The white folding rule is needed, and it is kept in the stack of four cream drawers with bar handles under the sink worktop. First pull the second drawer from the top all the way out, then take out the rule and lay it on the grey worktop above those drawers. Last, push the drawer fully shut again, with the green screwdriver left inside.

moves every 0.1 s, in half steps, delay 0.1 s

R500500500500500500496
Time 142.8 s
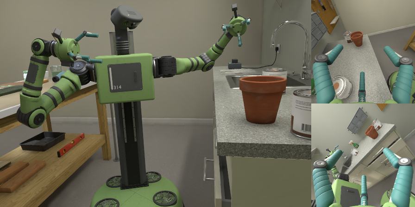C513 R443501477596511474471531409102e366561491 L587491527469527409407470523102e568527608

R511510494504500503500
R527524488511500508491
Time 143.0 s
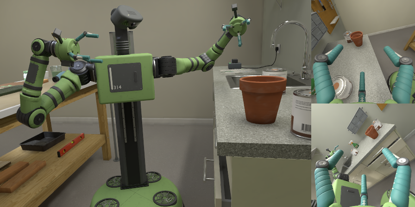C513 R443501477596511474471531409098e366561491 L587491527469527409407470523102e568527608

R552546479519500515500
R577568470529500521493
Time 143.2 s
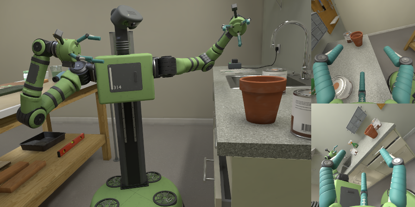C513 R445503476596514474471533410090e366561491 L587491527469527409407470523102e568527608

R593588466536502524500
R602600466540506524493
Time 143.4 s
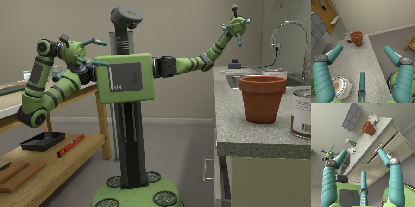C513 R451508473595521475469538413083e368560489 L587491527469527409407470522102e568527608

R605608471542510523500
R605612476543516520493e567518478
